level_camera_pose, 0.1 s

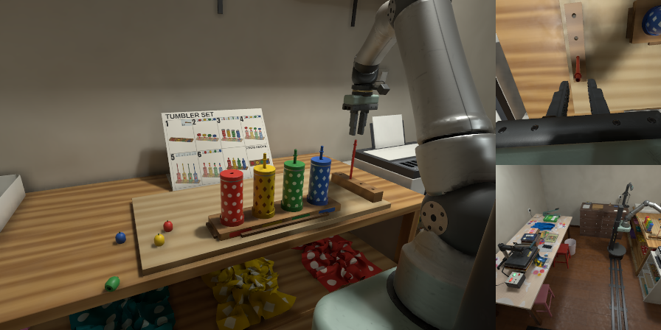R 372 192 919, 0 100 0, -91 0 -42, 26. Base. Camera 419, 0 33 95, 100 -1 0
R593548480500600500409500458026 B500500500

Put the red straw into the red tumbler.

R593553480500600500410501457026
